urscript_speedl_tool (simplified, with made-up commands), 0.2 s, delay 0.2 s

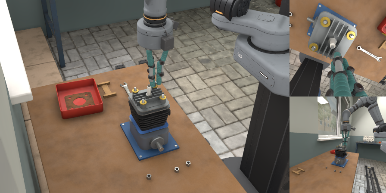R 28 655 938, 1 100 0, -100 1 -5, 12. Base. Camera 852, 0 61 80, 100 0 0

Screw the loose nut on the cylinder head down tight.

speedl(in_tool([0.000, 0.000, 0.002, 0.00, 0.00, 1.98]), a=5)
rq_move(255)
set_base([0.000, 0.000, 0.00])
